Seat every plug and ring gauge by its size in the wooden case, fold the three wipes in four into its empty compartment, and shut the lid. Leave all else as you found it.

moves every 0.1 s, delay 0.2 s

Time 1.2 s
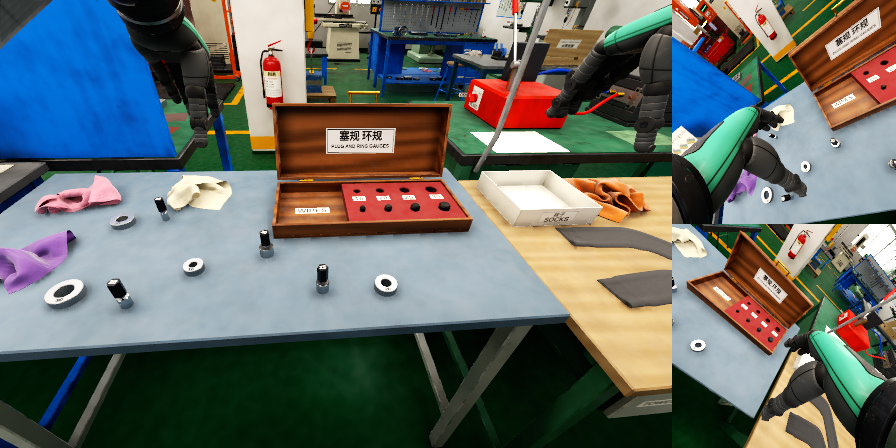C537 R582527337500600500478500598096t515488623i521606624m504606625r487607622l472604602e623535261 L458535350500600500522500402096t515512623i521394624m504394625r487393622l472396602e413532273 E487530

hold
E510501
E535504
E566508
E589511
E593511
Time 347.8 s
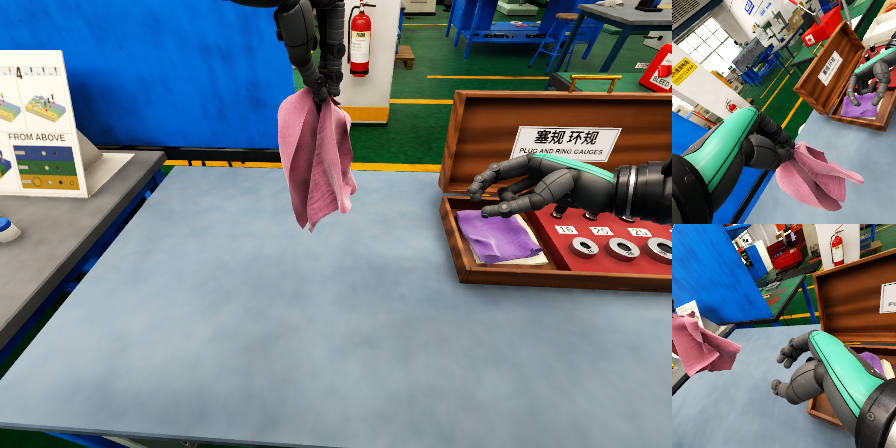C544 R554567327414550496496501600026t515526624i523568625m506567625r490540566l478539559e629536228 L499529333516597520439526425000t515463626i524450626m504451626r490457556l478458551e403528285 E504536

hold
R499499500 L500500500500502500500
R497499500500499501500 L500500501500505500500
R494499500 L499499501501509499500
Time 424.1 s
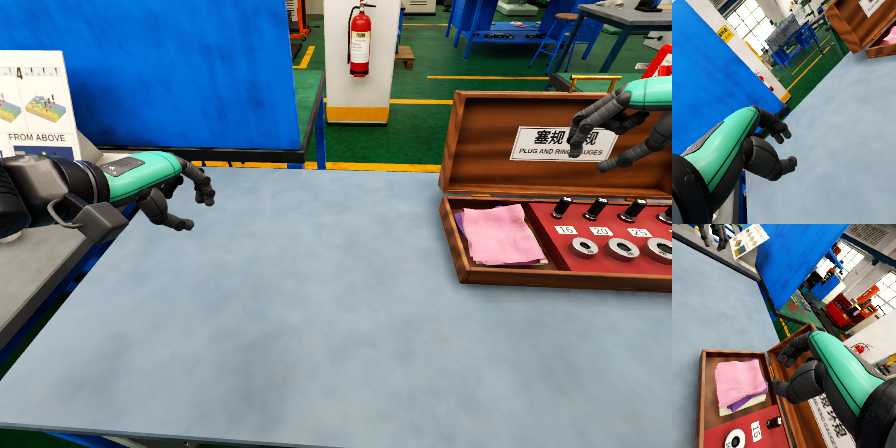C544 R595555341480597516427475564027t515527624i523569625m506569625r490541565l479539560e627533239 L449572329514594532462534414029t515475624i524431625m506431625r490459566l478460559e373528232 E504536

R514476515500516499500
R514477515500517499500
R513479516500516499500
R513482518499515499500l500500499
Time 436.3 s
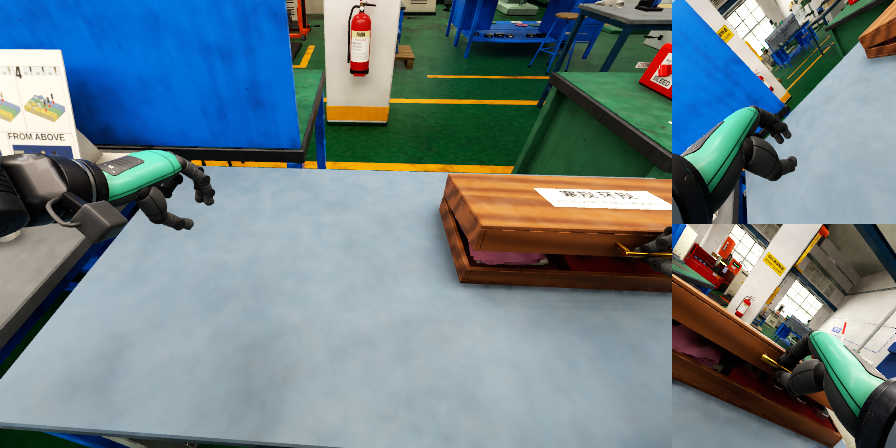C544 R615584315504576565506435576000t516543623i525550626m506547623r490543556l478542551e617552182 L449571329514594532462534414029t515475624i524431625m506431625r490459566l478460559e373528232 E504536

R501507497501500500500
R500509496501500499500
R501509496502500499500
R501509497t501521491
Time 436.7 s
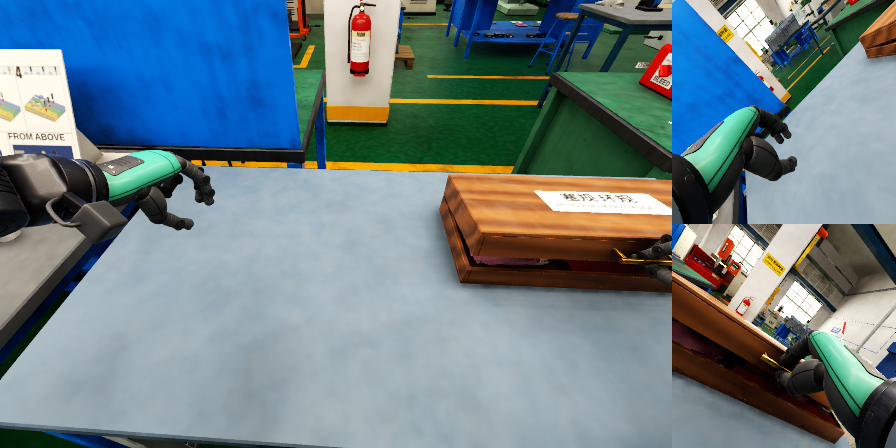C544 R615587314504575566506434575000t516543623i525550626m506547623r490543556l478542551e616556181 L449571329514594532462534414029t515475624i524431625m506431625r490459566l478460559e373528232 E504536

R501509497501500500500
R501509497502500500500t501521490
R501509497t501522490m499493496
R501507498
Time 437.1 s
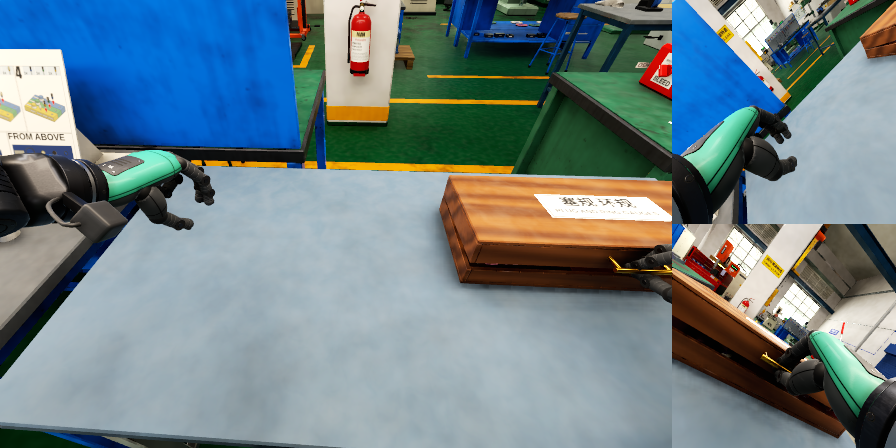C544 R615591313505573568505432573000t516543623i525550626m506547623r490543556l478542551e613561180 L449571329514594532462534414029t515475624i524431625m506431625r490459566l478460559e373528232 E504536

R501506498501500500500
R501504498
R500502499t500522490
hold
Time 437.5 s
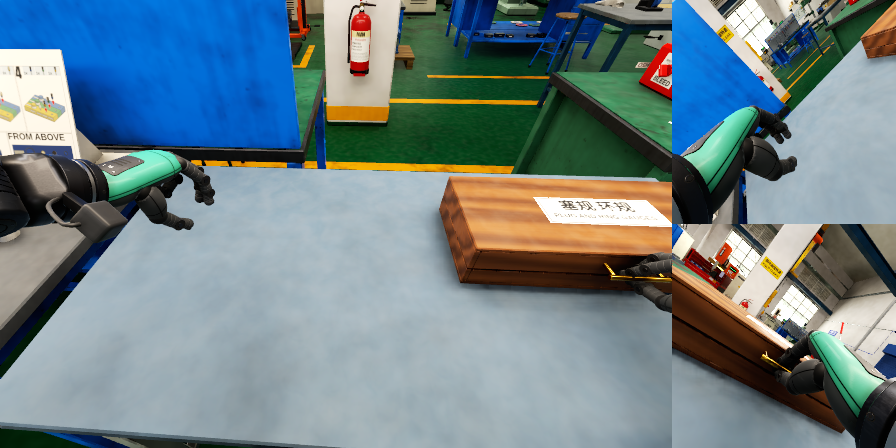C544 R615594313505572569506431572000t517543623i525550626m507547623r490543556l478542551e610565179 L449571329514594532462534414029t515475624i524431625m506431625r490459566l478460559e373528232 E504536

hold
R501501499
R501503499
R501505499
R501506498t501521490
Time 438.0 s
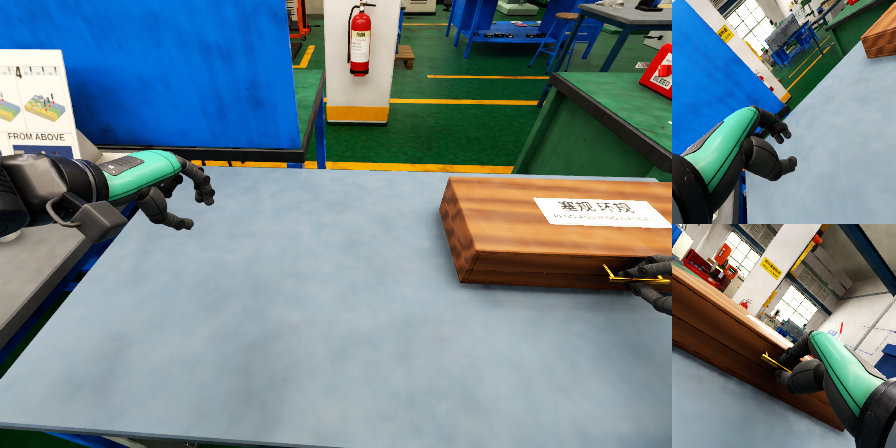C544 R615595313505572569506430572000t517543623i525550626m507547623r490543556l478542551e609566179 L449571329514594532462534414029t515475624i524431625m506431625r490459566l478460559e373528232 E504536

hold
hold
hold
R500501499t500510496i498493497m499496498
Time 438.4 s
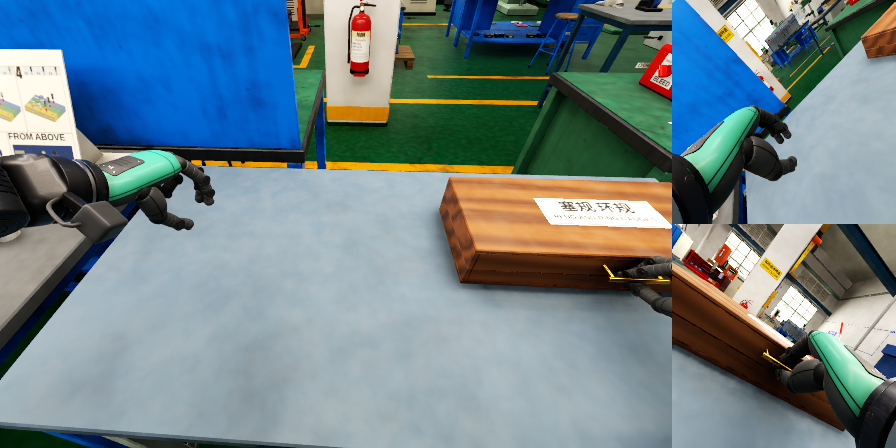C544 R615596313505572570506430571000t517545623i525552626m507547623r490543556l478542551e609566179 L449571329514594532462534414029t515475624i524431625m506431625r490459566l478460559e373528232 E504536

R500498499t500499500i500499500m500499500
Ri500501500m500501500
Rt499499500i499501500m500501500
R499499499t499499499i499501499m500502499
Rt499498499i500505500m500503499
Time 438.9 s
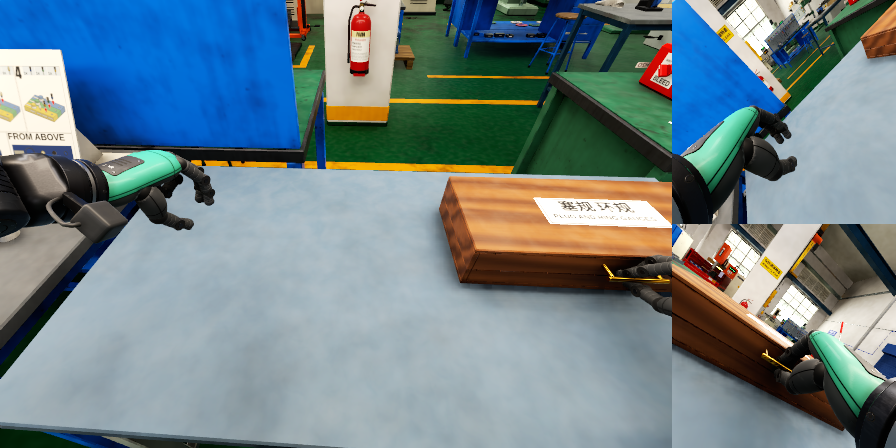C544 R615595313505572569506431572000t518542623i526554627m508548623r490543556l478542551e609566179 L449571329514594532462534414029t515475624i524431625m506431625r490459566l478460559e373528232 E504536

Rt498491501i500511499m501511501r500500503l500499503
Rt498487501i499514497m500514502r500499504
Rt498490501i500516496m499512502r501497505l501498506
Rt499495501i499508499m500510503r500498505l501500503
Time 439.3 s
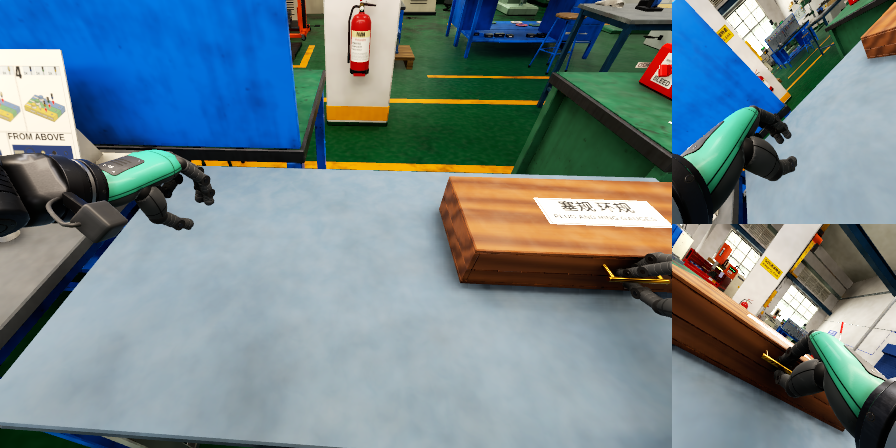C544 R615595313505572569506431572001t517539623i525557627m508553623r490543557l478541551e609566179 L449571329514594532462534414029t515475624i524431625m506431625r490459566l478460559e373528232 E504536

Rt499498501m499510503r500500504l500500503
Rm499511503r500501503l500500502
Ri500502501m498511503r500500502
Ri500502501m499512503r500500502l501500501
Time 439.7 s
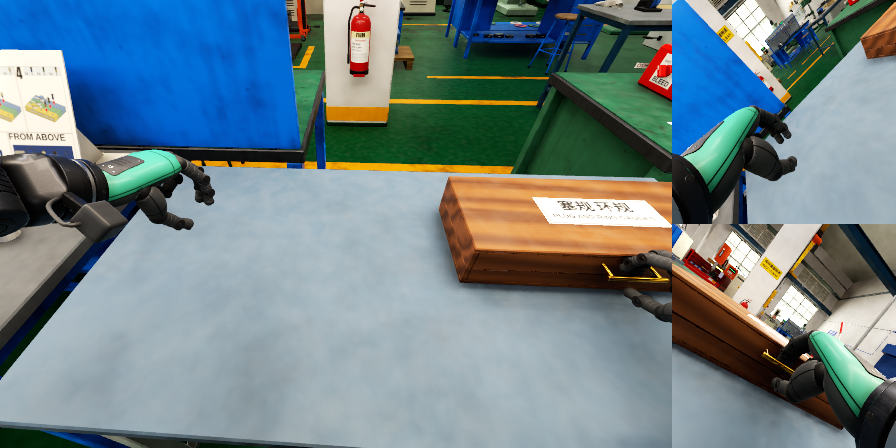C544 R615595312505572569506430572020t515529624i524567624m507560623r490540563l478540557e609566179 L449571329514594532462535414029t515475624i524431625m506431625r490459566l478460559e373529232 E504536

Ri500501501m499512503l501500501
R501499503i500500501m499512503r500500501
R501498503m500512503l500499501
R501496501i500499501m500512504
R501495499i500498500m500512504
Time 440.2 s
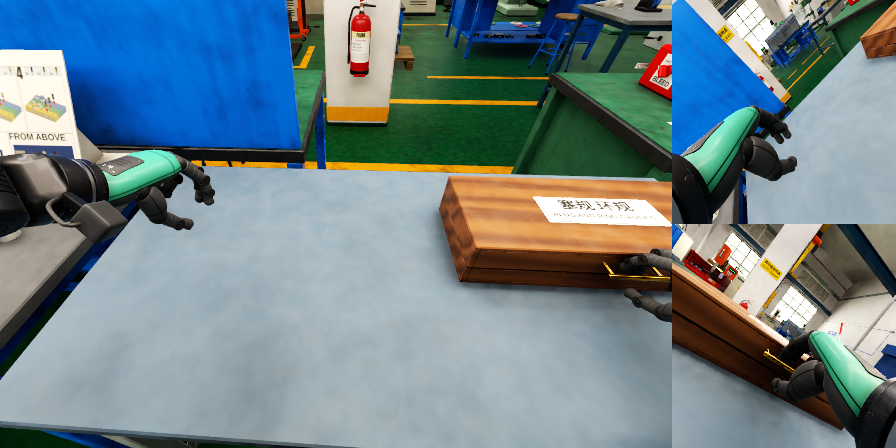C544 R615595312505572570505430571022t515528625i523568625m505563624r490541566l479540559e609566179 L449571329514594532462535414029t515475624i524431625m506431625r490459566l478460559e373529232 E504536

R501493497499499499500m500511503
R500490495
R498489493m501506501
R498489491m501500499
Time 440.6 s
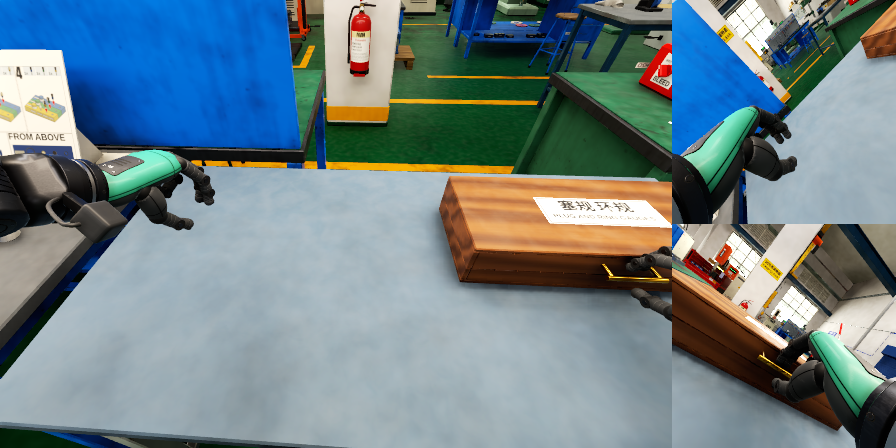C544 R615593310505572569504431572026t515528625i523566626m506572628r490541566l478539559e609563177 L449571329514594532462534414029t515475624i524431625m506431625r490459566l478460559e373528232 E504536

R499487491m500493498
R499485493498500500500m500492498
R498482496496498501500m500493499
R497479499494497501500m500496499
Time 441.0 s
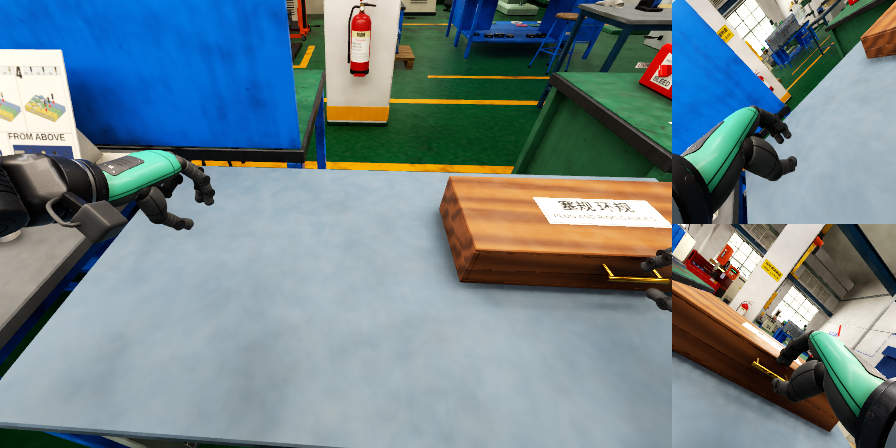C544 R615586306505573568504432573024t515528625i523566626m506569626r490541566l478539559e610556173 L449571329514594532462534414029t515475624i524431625m506431625r490459566l478460559e373528232 E504536

R497477501493497500500
R496477502492497500500
R496482502494497500500
R497488502496498500500
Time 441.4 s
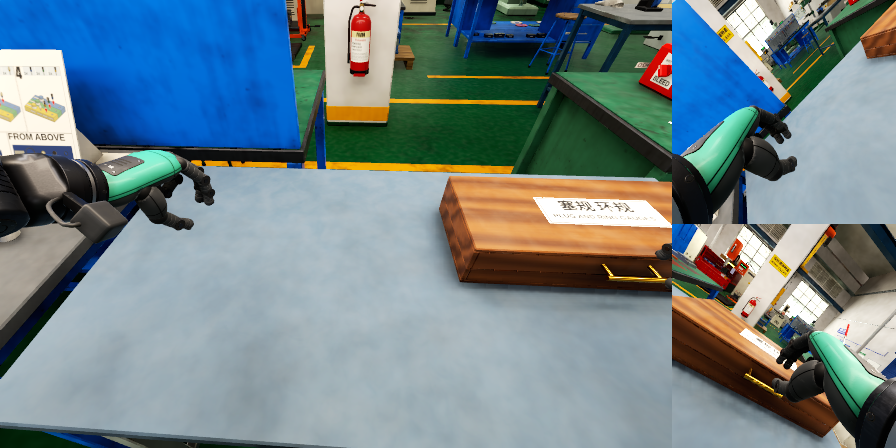C544 R614578306502579562502438579022t515528625i523566626m506565625r490541566l478539559e615541174 L449571329514594532462534414029t515475624i524431625m506431625r490459566l478460559e373528232 E504536

R499493501498499500500
R500497500
hold
hold
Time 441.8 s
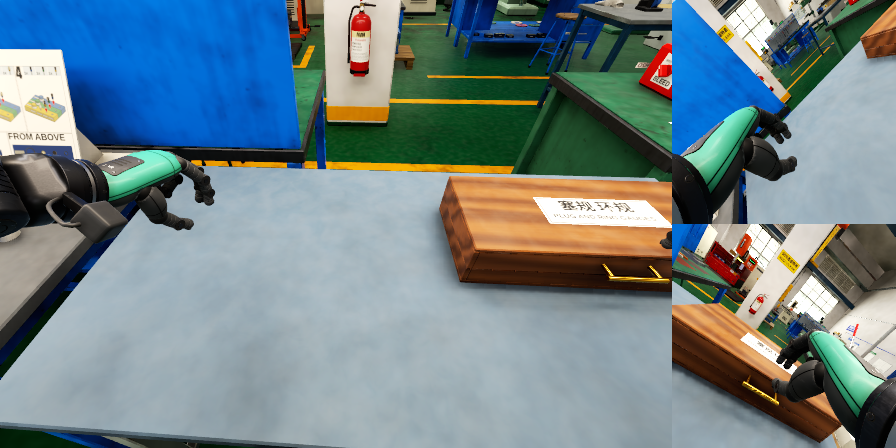C544 R613574306500582557500443582022t515528625i523566626m506565625r490541566l478539559e618528178 L449571329514594532462534414029t515475624i524431625m506431625r490459566l478460559e373528232 E504536

R500498500499500500500t500496500i500503500m500504500 L499499499t500504500i500496500m500496500
R499495501499499500500t500491500i500509500m500509500 L498497498t500510500i500490500m500490500
R499491501498499500500t500486500i500514500m500514500 L497494496t500515500i500486500m500485500
R499488501496499500500t500483500i500516500m500516500 L496492494t500517500i500484500m500483500
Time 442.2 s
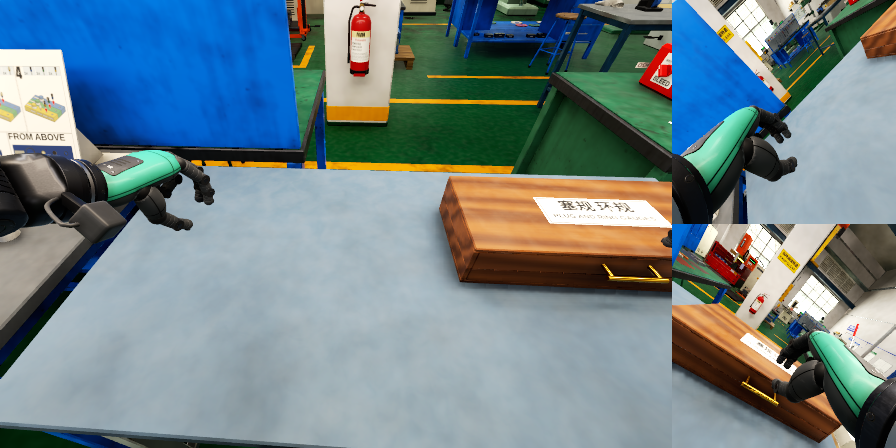C544 R613573306500583557500443583027t515526625i523568626m506568625r490541566l478539559e618526178 L448571329514594532462534414034t515477624i524429625m506429626r490459566l478460559e373528232 E504536

R497485501496498500500t500482500i500517500m500517500 L495490493t500517500i500483500m500483500
R497484502496498500500t500482500i500517500m500517500 L494489493t500517500i500485501m500483500
R497483503495498500500t500483500i500517500m500517500 L494489493t500517498i500484499m500484499
R498484503495498501500t500485498m500515500 L494489493
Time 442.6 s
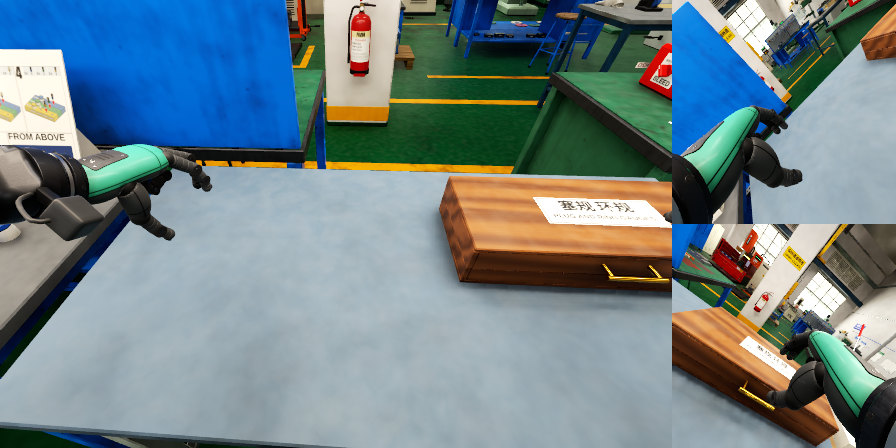C544 R612568307499585552497448585068t515505625i523589626m506588626r490541566l478539559e617515181 L446567326514594532462535414076t515498625i524407625m506407626r490459566l478460559e373525228 E504536

R498484502496498501500i500507499 L494490493499500500500
R498485502497498500500i500504499 L495491494t500502500
R498489501497498500500 L496493495
R498494501498499500500 L498495497
